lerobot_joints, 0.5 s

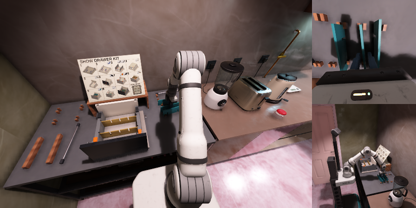R joints 12 43 97 0 39 70, 616 -118 57, 1 0 -100, -99 -13 -1, 22. Torso joints 566. Base. Camera 3 133 739, 68 -15 -71, -21 -98 0
{"j1.pos": 12.1, "j2.pos": 43.3, "j3.pos": 97.0, "j4.pos": 0.2, "j5.pos": 39.4, "j6.pos": 70.1, "grip.pos": 20, "t1.pos": 565.6, "forward.pos": 0.0, "left.pos": 0.0, "turn_left.pos": 0.0}

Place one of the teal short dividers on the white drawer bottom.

{"j1.pos": 12.1, "j2.pos": 43.5, "j3.pos": 97.0, "j4.pos": 0.2, "j5.pos": 39.2, "j6.pos": 69.6, "grip.pos": 0, "t1.pos": 565.6, "forward.pos": 0.2, "left.pos": 0.0, "turn_left.pos": 0.0}
